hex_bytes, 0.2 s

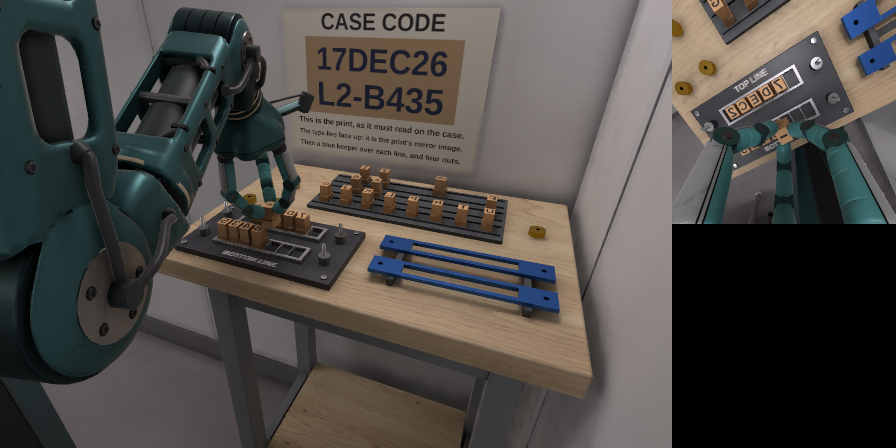R -99 261 520, 12 98 15, 13 14 -98, 17, tips 0 -17 152, 12 7 152, -16 9 152. Base. Camera 354, -1 50 87, 100 1 0

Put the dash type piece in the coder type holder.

7ED8218047DF7FF7F1FD3800800800800800800800800800800800800
